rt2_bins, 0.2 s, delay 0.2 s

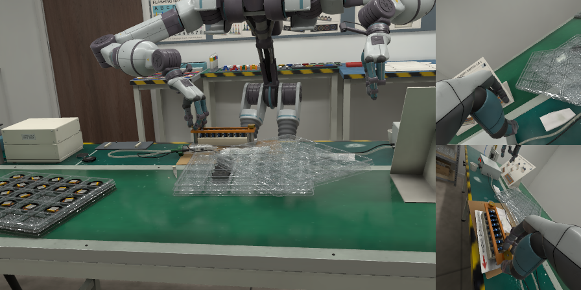R 533 -117 85, 1 0 -100, 50 87 0, 24, tips 21 35 153, 34 80 154, 8 79 154. L 580 480 208, 1 0 -100, -98 -17 -1, 30, tips 22 -23 153, 22 -92 155, 9 -54 92. Base. Camera 1962 519 441, -90 -35 -27, -34 94 -6

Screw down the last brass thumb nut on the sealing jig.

0 129 128 128 127 127 187 187 129 128 128 127 129 128 129 128 128 128 128 128 128 128 128 191 128 128 128 128 128 128 128 128 128 128 128 128
